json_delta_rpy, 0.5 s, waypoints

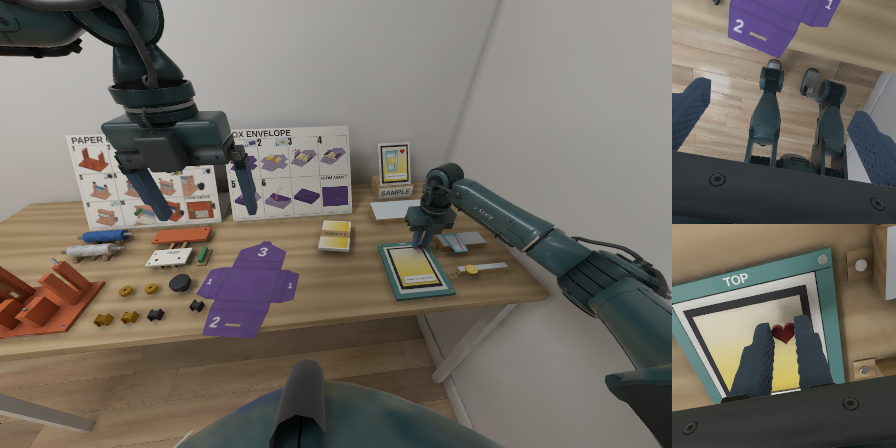R 535 -298 47, 2 1 -100, 0 -100 -1, 18. L 391 142 313, 0 0 -100, 0 -100 0, 110. Base. Camera 114 -9 501, 76 -9 -64, -11 -99 0

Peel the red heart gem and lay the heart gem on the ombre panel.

{"right": {"position": {"x": -1.2, "y": 0.2, "z": -23.4}, "rotation": {"roll": 0.0, "pitch": 0.1, "yaw": 0.0}, "grip": 0.10}, "left": {"position": {"x": 0.0, "y": -0.1, "z": 0.0}}, "base": {"forward": -0.1, "left": -0.2, "turn_left": 0.0}}
